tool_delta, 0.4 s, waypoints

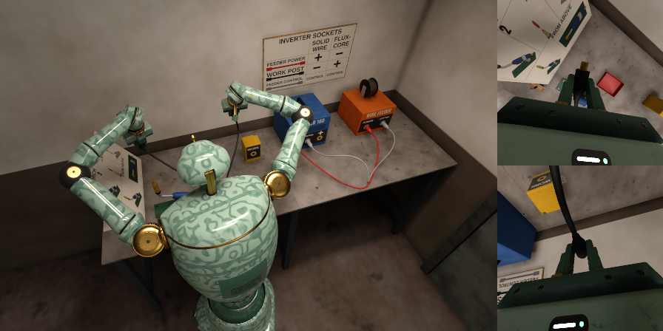R -97 866 1124, -14 88 46, -97 -1 -26, 23. L -489 866 914, -19 95 24, 78 0 62, 23. Base. Camera 2020, -2 74 67, 100 3 0

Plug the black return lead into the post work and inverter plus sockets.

R501493491501501501477 L501500500500500500477 B500500500
